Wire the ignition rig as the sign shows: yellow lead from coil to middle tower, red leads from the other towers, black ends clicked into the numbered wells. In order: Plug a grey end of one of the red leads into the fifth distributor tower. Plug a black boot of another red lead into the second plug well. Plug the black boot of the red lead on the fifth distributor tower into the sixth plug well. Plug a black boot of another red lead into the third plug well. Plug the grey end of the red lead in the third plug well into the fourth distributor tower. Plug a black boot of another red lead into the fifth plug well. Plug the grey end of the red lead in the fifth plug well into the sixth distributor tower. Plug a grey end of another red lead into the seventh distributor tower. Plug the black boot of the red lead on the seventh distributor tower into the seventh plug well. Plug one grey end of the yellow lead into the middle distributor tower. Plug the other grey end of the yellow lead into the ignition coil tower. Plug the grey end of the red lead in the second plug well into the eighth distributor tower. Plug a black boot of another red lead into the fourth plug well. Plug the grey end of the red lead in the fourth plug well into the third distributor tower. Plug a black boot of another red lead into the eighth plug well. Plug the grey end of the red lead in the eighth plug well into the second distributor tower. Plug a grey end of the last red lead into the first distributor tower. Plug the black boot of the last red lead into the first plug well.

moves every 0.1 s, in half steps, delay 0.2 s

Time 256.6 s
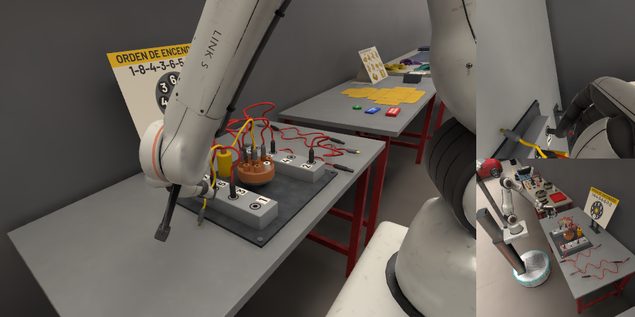C525 R468586392535571561415498552015t524541654i524593656m509562605r486557594l470556584e536454322

B533494500
B544492500
R500502506 B546491500
B539493500
B525496500
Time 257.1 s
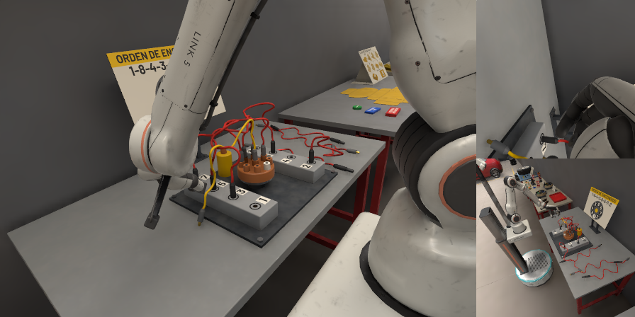C525 R458586404535571561415497552015t524541654i524593656m509562605r486557594l470556584e524454336

hold
hold
hold
hold
hold
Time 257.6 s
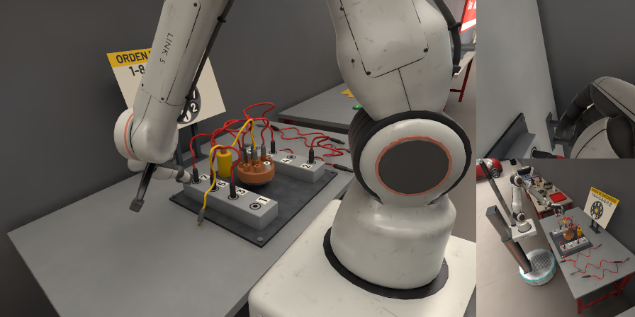C525 R453585411535571561415497552015t524541654i524593656m509562605r486557594l470556584e520454341

R501500502
hold
hold
R513520494497510500500
R522540489493524498500
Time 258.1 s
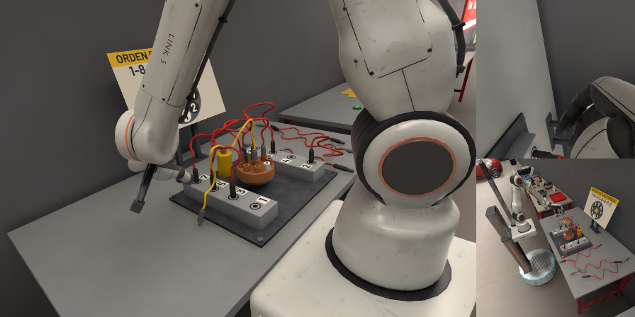C525 R452586411535571561415497552015t524541654i524593656m509562605r486557594l470556584e520454341

R521550490489532496500
R517552496486538496500
R517552501485542494500
R515550506483540496500
R518552509489526499500
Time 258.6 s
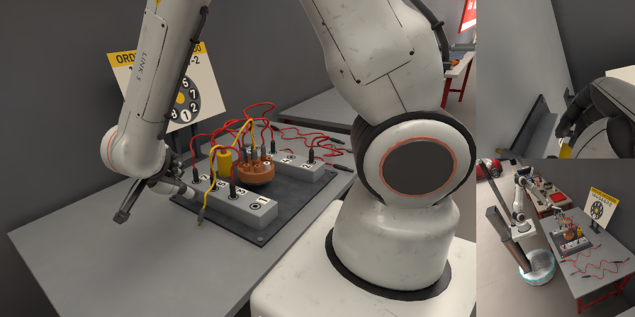C525 R458599408554575539435507576015t524541654i524593656m509562605r486557594l470556584e506461345

R522554510497510500500
R521544509500502500500
R515528506
R510514502
hold
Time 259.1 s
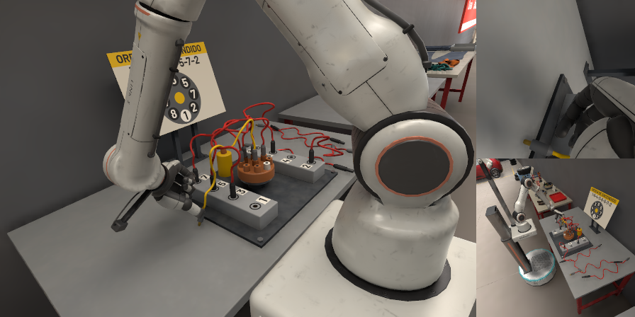C525 R463612410559576528446512583015t524541654i524593656m509562605r486557594l470556584e498468350

hold
hold
hold
R504510515502500499500
R510520528502502499500
R515524524502502499500
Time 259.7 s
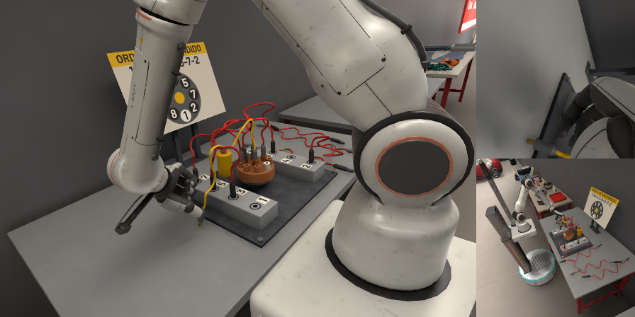C525 R463614411559576529445511583015t524541654i524593656m509562605r486557594l470556584e497469351

R516522513
R512516505
R511510504
hold
hold
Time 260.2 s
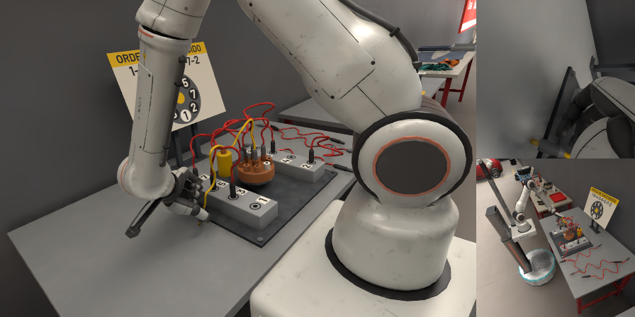C525 R466619415560575528446511583015t524541654i524593656m509562605r486557594l470556584e494472355

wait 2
Rt500502500i500497500
Rt501504500i501495500
hold
Rt500503500i500495500
Ri500495500
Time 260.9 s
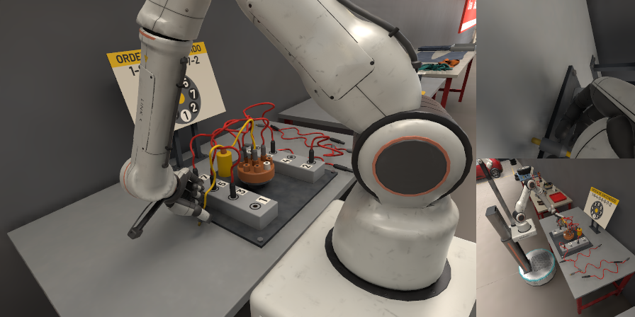C525 R467619415559575529446511583010t524544654i525589656m509562605r486557594l470556584e494472355

Rt500502500i500495500
Rt500503500i501495500
Rt500503500i500495500
Rt500504500i501495500
Rt501504498i501495497m500500499r500500499
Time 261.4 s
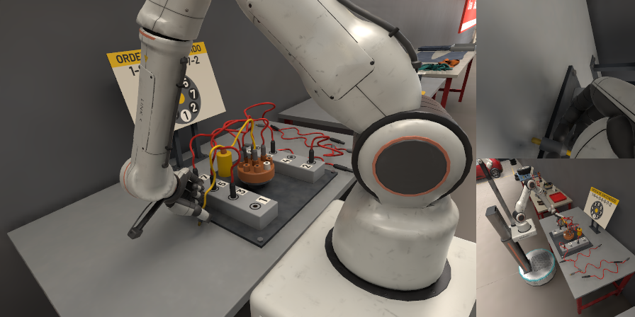C525 R467619415559575529446511583004t524547654i526582657m509562605r486557594l470556584e494472355

Rt502515493i503485491m500500496r500501496l500500497
Rt504525486i505477484m500499495r500500496l501500496
Rt504527485i506475483m500500495r500500496
Rt504528486i506474484m500500495r500500496l501501496
Rm500500496r500500496
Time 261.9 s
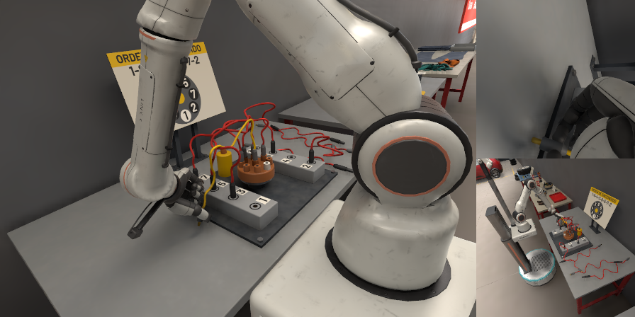C525 R467619415559575529446511583000t525549653i526580655m509561600r486557590l470556581e494472355

Rm500500496r500501496l501501497
Rm500500496r500501496l500501497
R503494500t504527485m500500496r500501496l500501497
R502470499m500500496r499501496l500501497
R502440496501500504500
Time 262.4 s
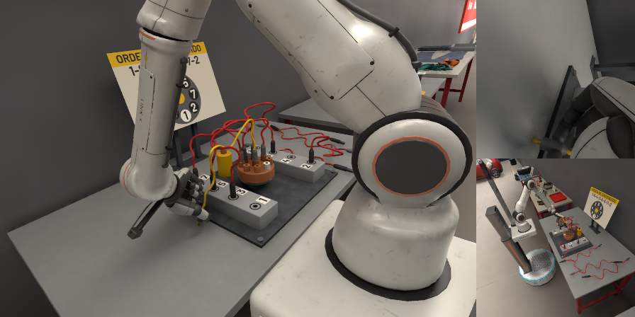C525 R467619415560575529446511583000t524550653i526580656m509562594r486558584l470557576e494472355

R502412487504496507500m500501497r499502498l500501498
R503394479506492510500
R502390477509490514500m500502498r500502498
R500388482509488514500
R501390492509490514500
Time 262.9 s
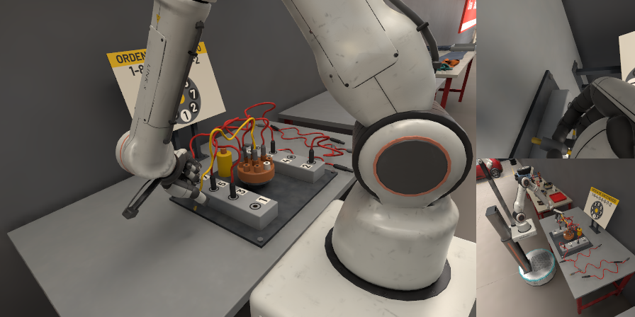C525 R466595412551579536441502580000t524550653i526580656m509563589r486560580l469559573e514457345

R500388500510492512500
R500392516512496511500
R499394533513500512500
R497404552512504511500
R494412568512510508500
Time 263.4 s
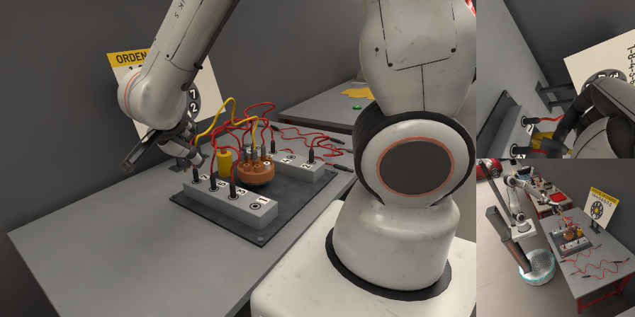C525 R465568413538580546436487576001t524550653i526580656m509564589r486560580l469559573e541449336

R493424582514514501500
R493436590515518493500
R491448597515524487500
R492456601514526486500
R491468607511528485500
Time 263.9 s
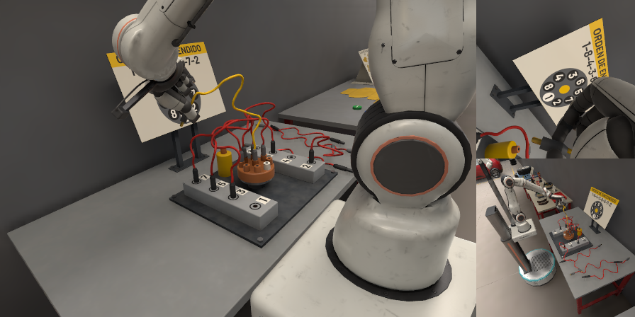C525 R463545437545574549448477582001t524550653i526580656m509564589r486560580l469559573e535450340

R492478611510530487500
R492492611508532488500
R494506607507532489500
R496532598505528488500
R499554585502526487500
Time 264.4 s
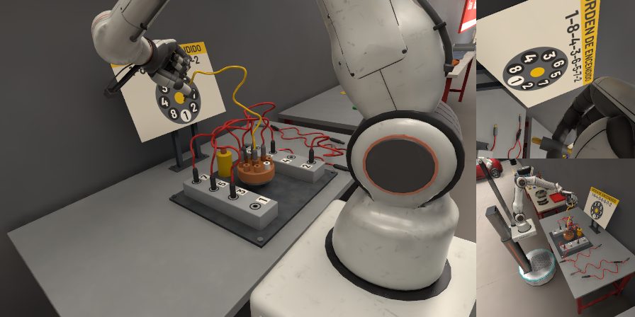C525 R462540464565566538469477592001t524550653i526580656m509564589r486560580l469559573e511462359

R499574567500524484500
R502590548497520484500
R507604533494518481500
R512610521492516478500
R522612510489514478500
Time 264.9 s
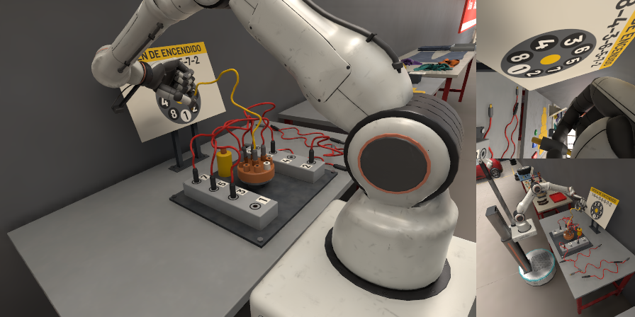C525 R463561483582555516492483598001t524550653i526580656m509564589r486560580l469559573e492489379

R541604505488514476500
R557580502488510479500
R568548500492504488500
R564518498
R550506497
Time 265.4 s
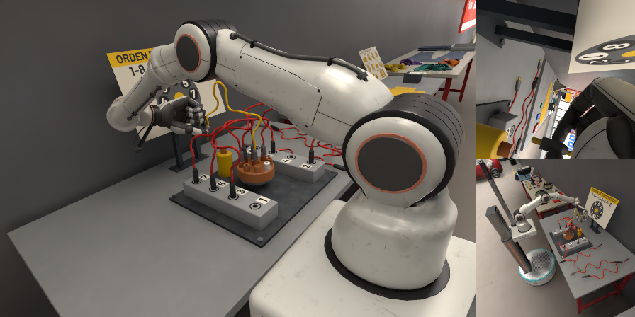C525 R473583484592540502501494600001t524550653i526580656m509564589r486560580l469559573e487508388

R528504500
R513502500500502500500
R504498499
hold
hold
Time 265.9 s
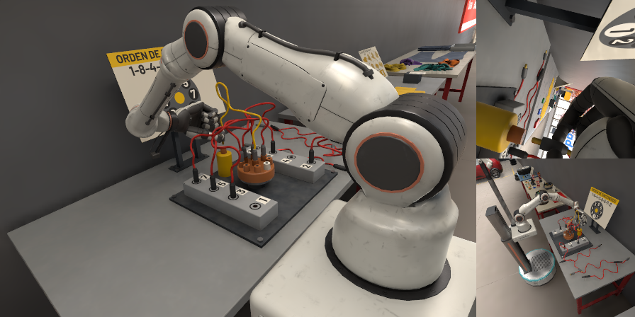C525 R482585484592539501501494600001t524550653i526580656m509564589r486560580l469559573e490503389

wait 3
R502498496
hold
R502498499
hold
hold
R502504499498500501500
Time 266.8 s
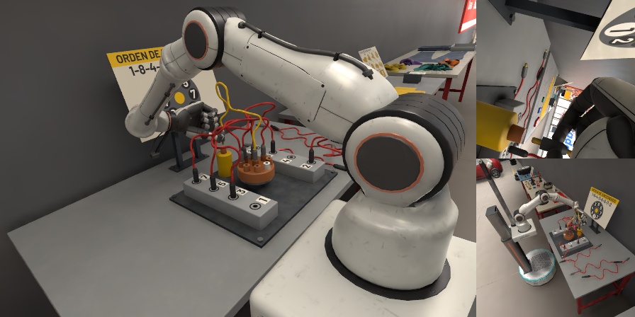C525 R482585483592539501501494600001t524550653i526580656m509564589r486560580l469559573e490503389

R501512502
R501514502
R503510500
R503508497
R503508497
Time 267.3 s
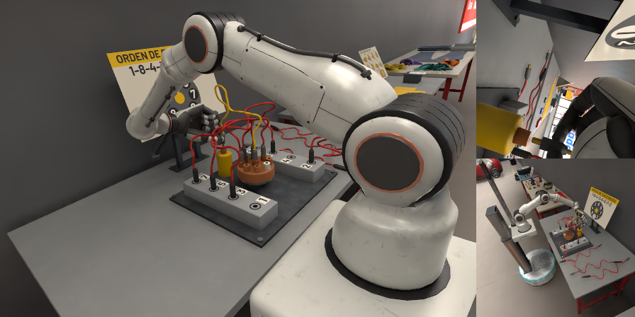C525 R482588484592540501501495600001t524550653i526580656m509564589r486560580l469559573e490505389

R502506499
R502502499501500502500
R502500499
hold
hold
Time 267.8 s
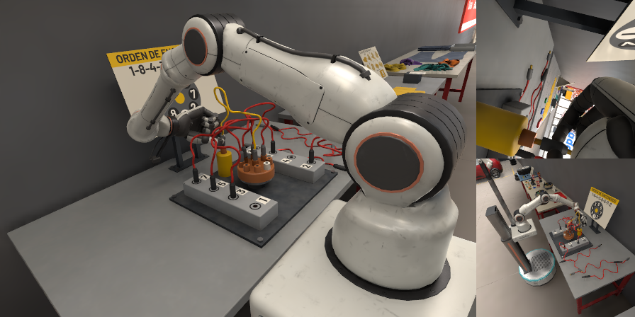C525 R482590483592540501501494600001t524550653i526580656m509564589r486560580l469559573e490506389

R502502499
R502506499
R502510499
R503512497
R503512497
R505514496
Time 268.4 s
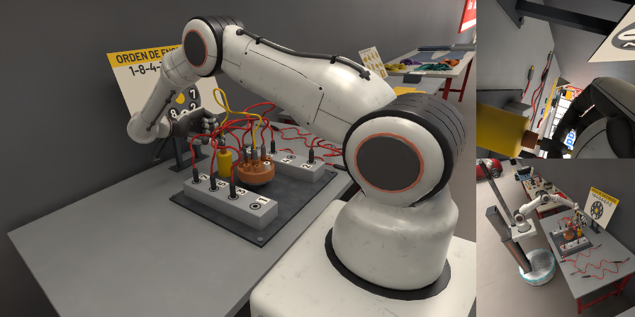C525 R482591484592540501501494600001t523550653i526580656m509564589r486560580l469559573e489507390

R505518496
R505520496
R505520496
R506522495t507527486r499501499
R506526495t506527486
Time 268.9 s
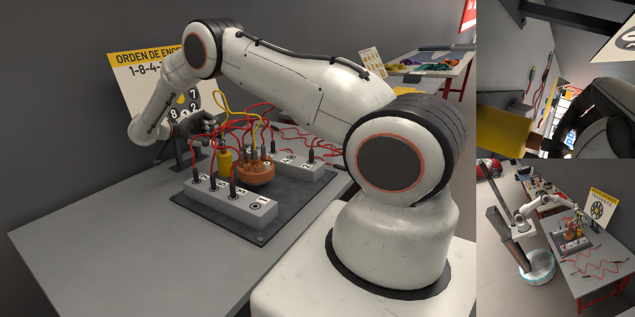C525 R482592483591540502501493600001t523550653i526580656m509564589r486560580l469559573e489508390

R508530494
R508532494
R508534494
R509538492
R509540492
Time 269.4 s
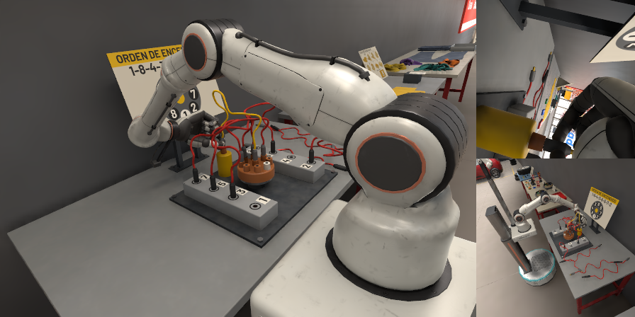C525 R482593483591541502501492600000t519551652i526581656m509564589r485561579l469559573e489508390

R501500502500500500500
hold
hold
hold
hold
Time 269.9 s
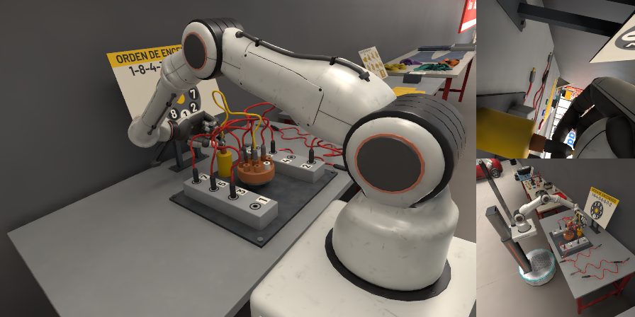C525 R481594483591542502501492600000t519551652i526580657m509564589r485561579l469559573e489508390

hold
R504500499t508524488i505476484l500501500
R503500497t503511496i502488494l500501500
Rt500499500i500499500l500499500
Rt500499500i500501500l501499500
Rt501499500i500501500
Rt501499500i500501500l501500500
R500498500t500497500i499503499
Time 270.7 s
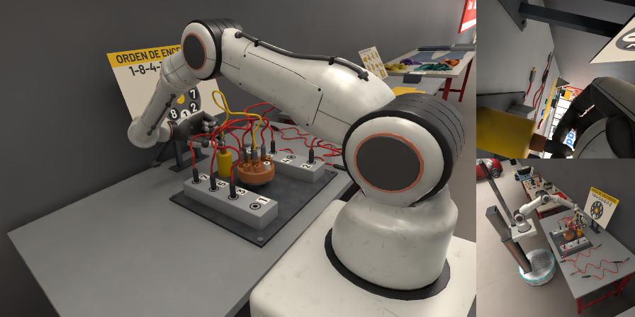C525 R481594483591541502501492600004t518548653i526583657m509564589r485561579l469559572e489508390

R494496500t503490501i499511499m500498507r500498506l501498505
R485492497t505488502i499511499m500499508r500498505
R477490498t504494502i499506500m499501510r500497510l501498508
R470488499t503501501m499500509r500499506
R467488499m500499507r500500505l500500504
R479492497m500499505r500500503l501500502
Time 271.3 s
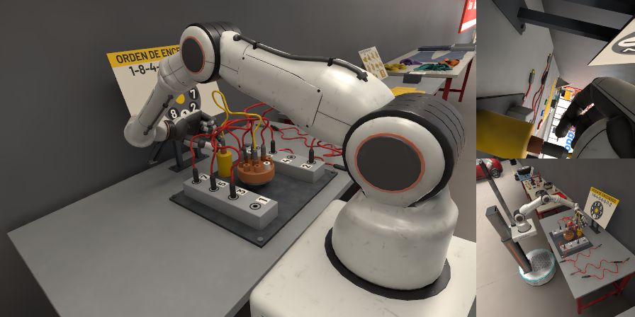C525 R478592483591541502501492600020t523538655i524593656m509563598r485558588l469556579e487511389

Rr500500503l501500502
Rm500500502l501500502
Rr500499502l501500502
R497494500l501499501
R482472500503500503500
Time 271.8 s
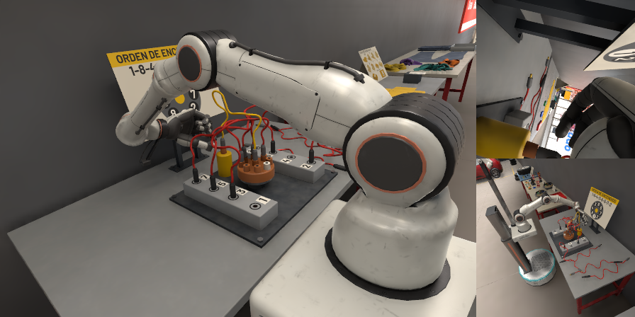C525 R474591483591541502501492600016t524541655i524593656m509562605r486558592l469556584e486512389

R466444500505500509500
R454412505515498521500
R451392510526500533500
R463382521528502539500
R484380534529506541500
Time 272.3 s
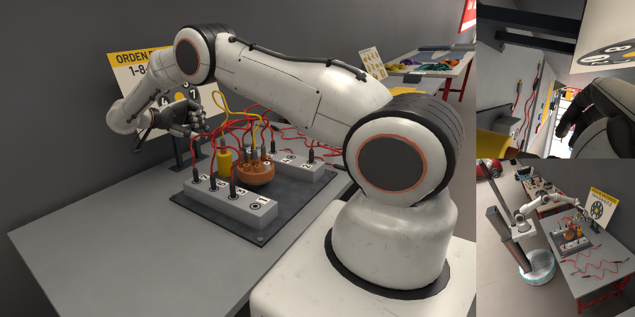C525 R463574485584554508503481598016t524541655i524593656m509562605r486557594l470555584e487504385

R524394550530512538500
R556410563530518535500
R583436566527522532500
R600456565526524528500
R611472563524524525500
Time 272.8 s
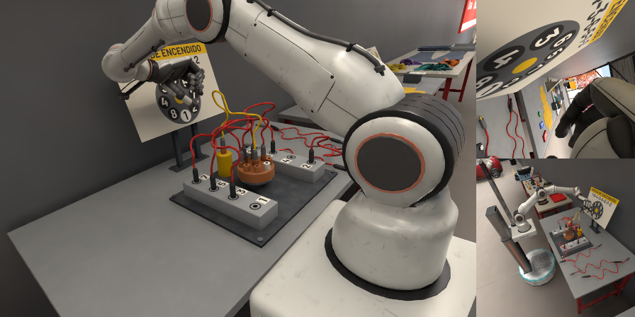C525 R470549500562576517526460588016t524541655i524593656m509562605r486557594l470555584e497489386

R613484559524524525500
R617494555524524525500
R615500549524524525500
R615506546524526525500
R617514542521528524500
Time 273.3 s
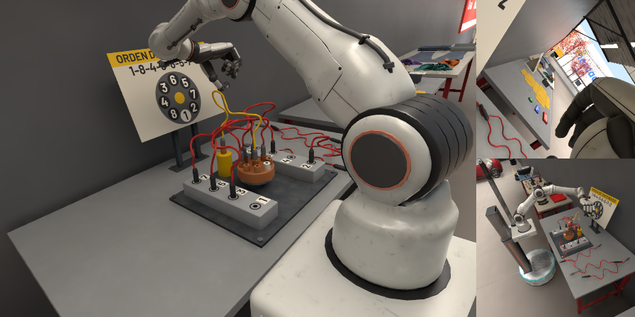C525 R500546516546586522556453569016t524541655i524593656m509562605r486557594l470555584e512483391

R619522538521528524500
R619528533522528526500
R619536525522528526500
R615544518519528526500
R613554512518530524500
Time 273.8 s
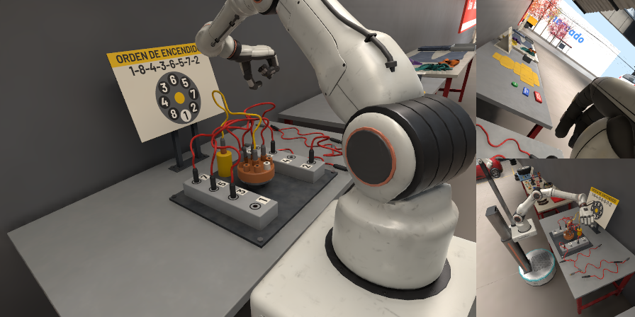C525 R529552527531591528580459544016t524541655i524593656m509562605r486557594l470555584e525482397

R610562503515530524500
R603570494515530524500
R597576488514530522500
R592582482512530521500
R586584477510528521500
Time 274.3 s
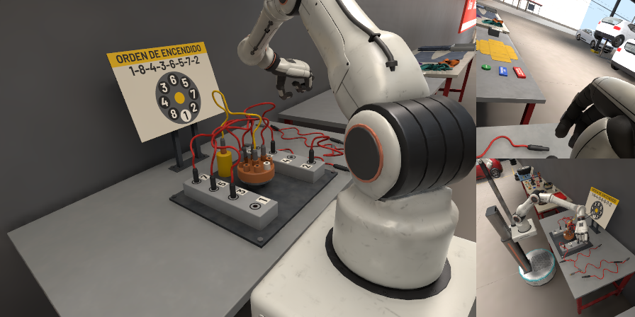C525 R561572529517592536597478510016t524541655i524593656m509562605r486557594l470555584e537485403

R580588474508528519500
R576592472507528515500
R569598470506526513500
R560598472505524512500
R542588485504516507500
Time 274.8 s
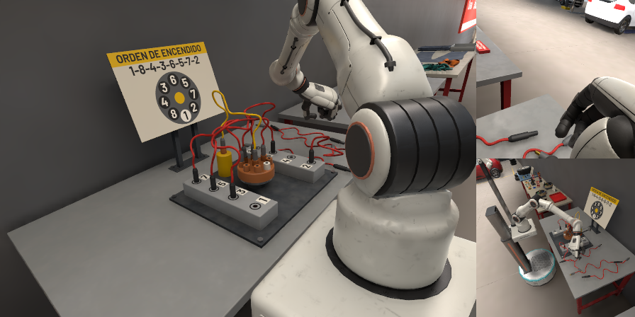C525 R581596524511591540599494485016t524541655i524593656m509562605r486557594l470555584e547492409

R526576499503508503500
R512556505
R504536505
R501516502
hold
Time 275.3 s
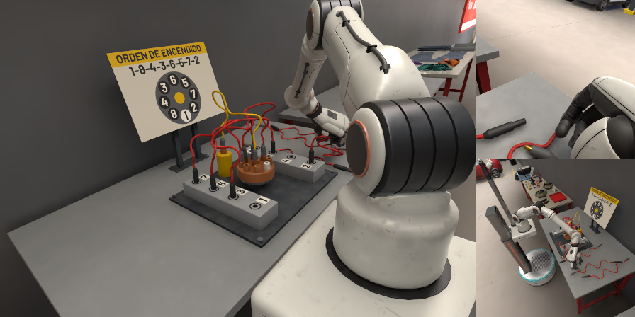C525 R589617523510591541597500475016t524541655i524593656m509562605r486557594l470555584e550504415

hold
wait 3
R499496498
R497496497
hold
hold
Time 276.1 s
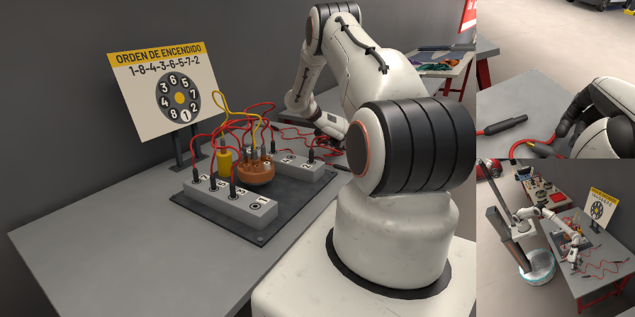C525 R589619523511591541597500475016t524541655i524593656m509562605r486557594l470555584e550504415

hold
R500502503
R501506507500498500500
R501516510
R502522509
R502518506
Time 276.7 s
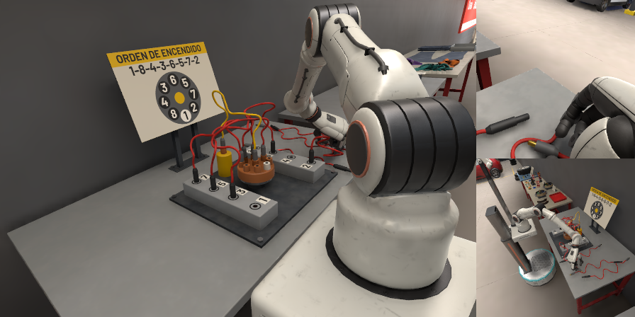C525 R589621525510591541597500476016t524541655i524593656m509562605r486557594l470555584e550507416

R500510503
R491506502
R483508501
R479510502
R477510504
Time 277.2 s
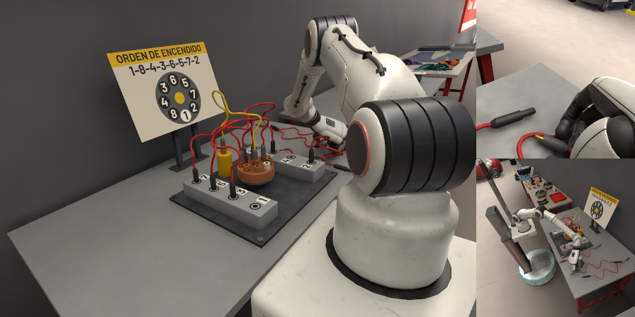C525 R588625526510591541597500476016t524541655i524593656m509562605r486557594l470555584e549511417

R486508502i500499500
hold
hold
Rt500501500
Rt500504500i500495500
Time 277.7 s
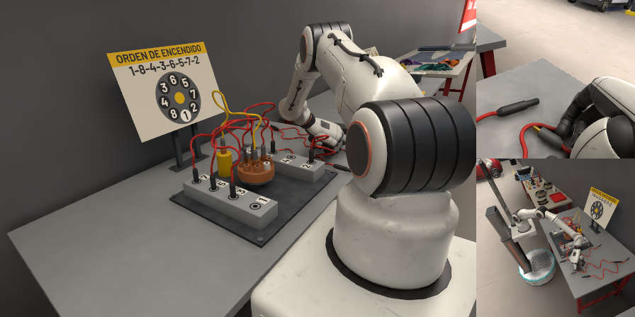C525 R585626527511591541597499476016t524541655i524594656m509562605r486557594l470555584e548513418

hold
Rt500504500i500499500
Ri500502500
hold
Rt500502500
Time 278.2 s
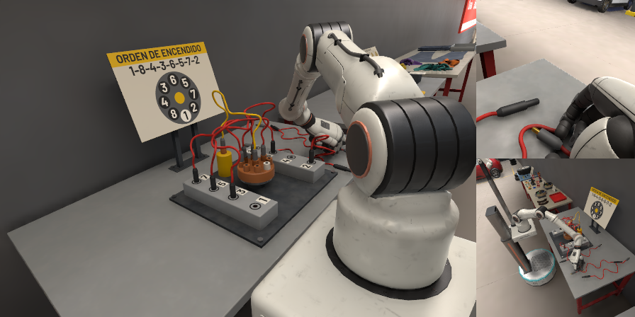C525 R585626527511591541597499476011t524545655i525592656m509562605r486557594l470555584e548513418

R500502497t500502500
Rt500503500
hold
Rt500502500
hold
Rt500502500
hold
Rt500502500
hold
Rt500502500
hold
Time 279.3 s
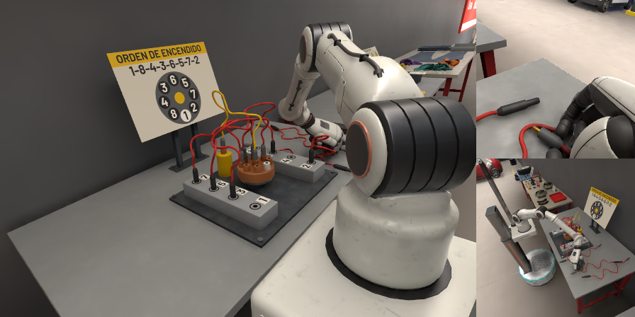C525 R585626528511591541597499476005t525552655i525593656m509562605r486557594l470555584e548513418

Rt500502500
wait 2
Rt500501500
Rt500502500
hold
Rt500502500
hold
Rt500502500
hold
Rt500502500
Rt500502500
Rt500502500
Rt500502500
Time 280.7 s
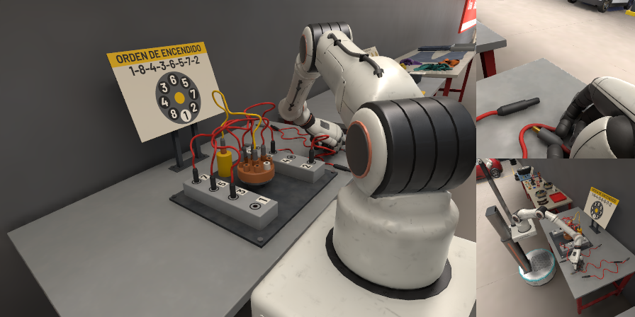C525 R585626528511591541597499476000t525557655i525593656m509562605r486557594l470555584e548513418

R500504497t500499499i500499500
Rt502510493i502488496m500500497r500501498l500501498
Rt503521486i504478490m500499495r500500496l501500496
R500504497t504526483i505473486r500500496l501501496
Rm500500495r500500496l501501496
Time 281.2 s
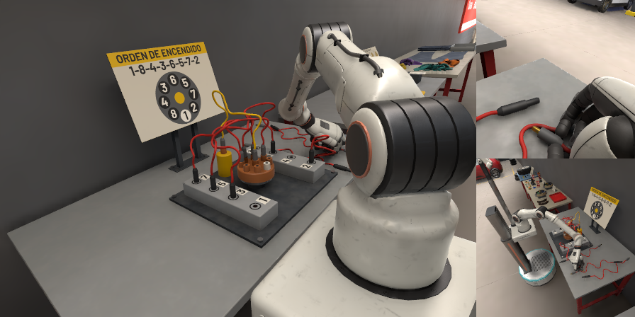C525 R585626527511591541597499476000t525560653i525590655m509562603r486557592l470556582e548514418

Rm500500495r500500496l501501496
R499504496500500503500r500501496
Rm500500496r500501496l500501497
Rm500500496r500501496l500501497
hold
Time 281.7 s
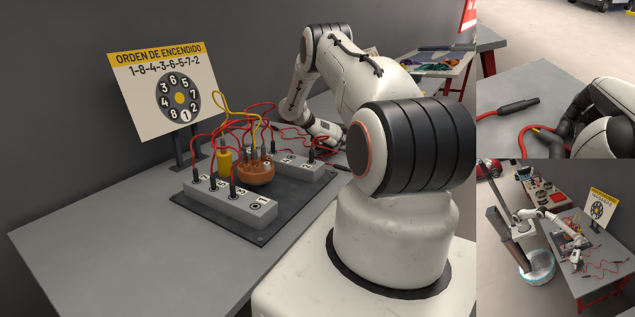C525 R585626528511591541597499476000t524560653i525590655m509561596r486557586l470557577e548514418

Rm500501496r500501497l500501497
R500498497
R496494495r499502498l500501498
R484494493m500502498r499502498l500501499
R470496489
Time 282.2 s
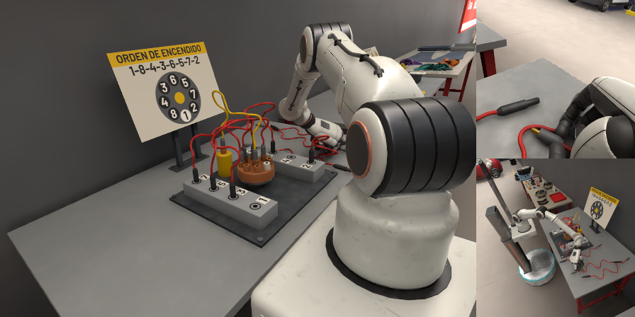C525 R584626527510591541597500476000t524560653i525590655m509562590r486559581l469559573e548513418

R464498486t504523486i504476488r500502498
R467498489t504519489i504480491m500501498r500502498l500501499
R479498491t503515492i503484493m500501497r500501497l500501498
Rt503513493i503486494m500501498r499501498
Rm500500501r500501500l501499500
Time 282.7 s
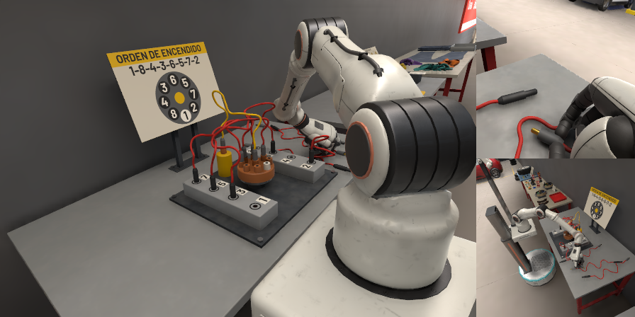C525 R577626525510591541597500476000t524560653i526590655m509565587r486561578l468561571e544511417

Rt503516491i503483492r500500501l501499501
Rm500499502
Rt502514492i502484493m500499502r500499501l501499502
Rt501502496i500491496m500498507r500498506l501498505
Rt500487502i499499500m500499508r500497510l501499507
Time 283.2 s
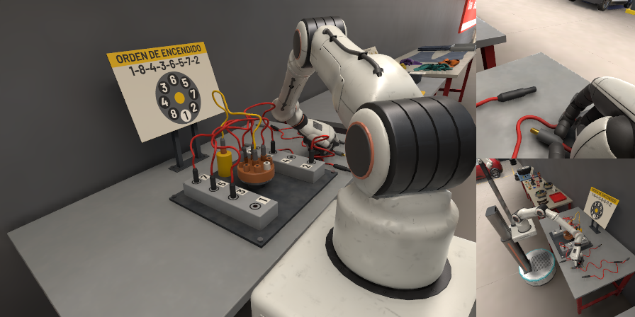C525 R577626525510591541597500476000t524560653i526590655m509564589r486561579l469559572e544511417

Rt500481504i499503501m500498512l501497511
Rt500482504i499505502m500499511
Rt500491500i499505502m500498506r500500503l501498504
Rt500498498m500500503r500500503l501500502
Rm500501502r500500503
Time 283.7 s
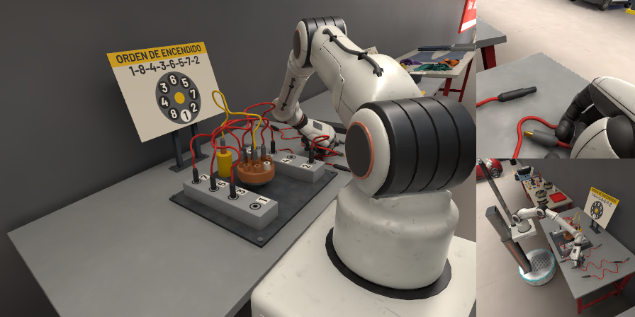C525 R577626525510591541597500476016t524540656i524593657m509561604r486558589l470556583e544511417

Ri500501500r500500503l500500501
Rr500499502
Ri500500499
hold
R500494500i500499499
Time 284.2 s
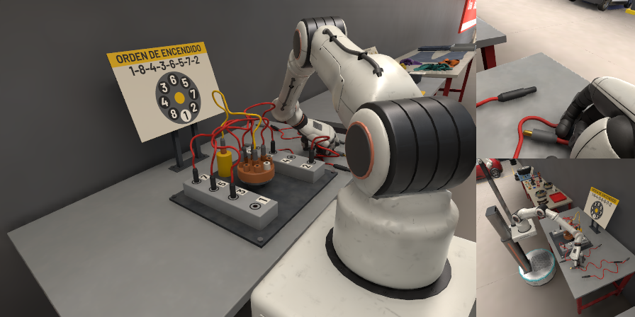C525 R577626525510591541597500476017t524540654i524594657m509562606r486557593l470556585e544511417

R499486498i500499500
R500484497
R500490497i500499500
R502496499499500498500i500499500
hold
